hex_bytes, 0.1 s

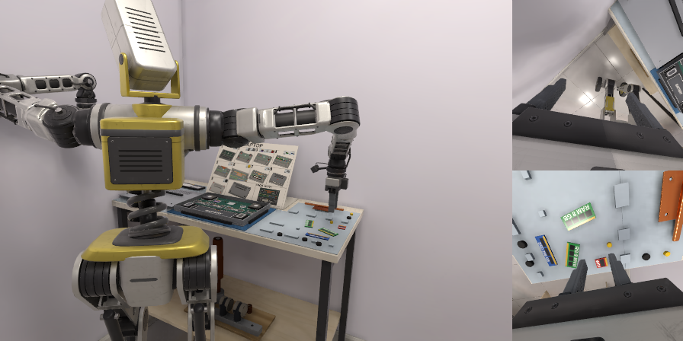R 293 352 1056, -1 100 1, 43 0 90, 40. L -614 133 1109, 0 100 0, 99 0 15, 110. Base. Camera 427, 1 20 98, 100 -3 0

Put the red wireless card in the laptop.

79B801844800800800A2D800800800800800800000800800800
